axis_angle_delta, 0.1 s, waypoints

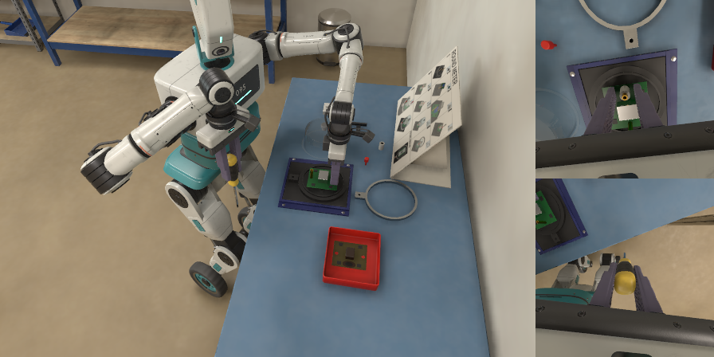R 320 -270 288, 0 1 -100, -11 -99 -1, 29. L 466 44 57, 0 0 -100, 38 -92 0, 33. Base. Camera 829 -788 1057, -40 53 -75, 82 56 -5

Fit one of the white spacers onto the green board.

right position: 0.0 0.0 0.0; rotation: -0.04 -0.05 1.00 0.5; gripper: 0.0
left position: 0.0 -0.1 -0.1; rotation: -0.12 0.65 0.75 0.6; gripper: 4.1
base: 0.0 0.0 0.0
